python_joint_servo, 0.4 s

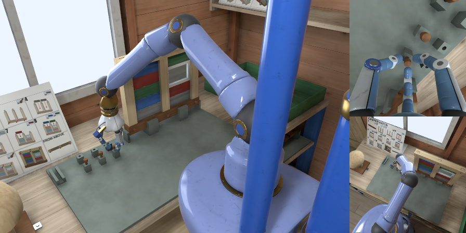R joints 11 60 40 88 -50 47 48, 582 136 847, 7 0 -100, 100 0 7, 25, tips 0 -21 147, 18 10 147, -18 11 147. Torso joints 581. Base. Camera -272 500 1519, 67 -52 -53, -63 -78 -3
arm.servo_j([0.200, 1.043, 0.706, 1.540, -0.880, 0.827, 0.843])
arm.gripper.move(0.025)
arm.move_thumb(0.000, -0.021, 0.147)
arm.move_index(0.018, 0.010, 0.147)
arm.move_middle(-0.018, 0.011, 0.147)
torso.move(0.581)
base.move(0.000, 0.000, 0.000)

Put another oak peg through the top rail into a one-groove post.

arm.gripper.move(0.010)
arm.move_thumb(0.000, -0.011, 0.147)
arm.move_index(0.010, 0.006, 0.147)
arm.move_middle(-0.012, 0.007, 0.147)
